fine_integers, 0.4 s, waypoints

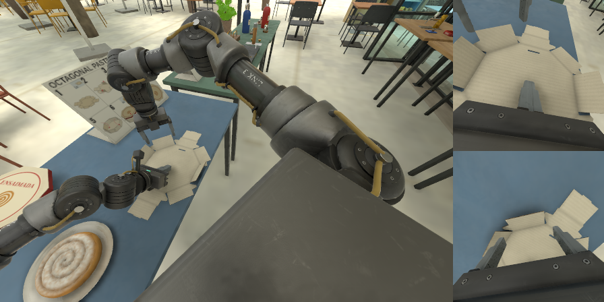R 624 -152 870, 1 0 -100, -29 -96 0, 97. L 504 -99 817, 37 -68 -63, -88 -48 0, 0. Base. Camera 105 -51 1335, 46 -43 -78, -68 -73 0
62445,-15221,87018,31059,-4605,104,9658,50393,-9918,81701,21509,-12696,10219,0,0,0,0

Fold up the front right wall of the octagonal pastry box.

60398,-17414,88018,31310,-2509,70,10258,50376,-9875,81129,21620,-12770,10080,3,3,0,-12
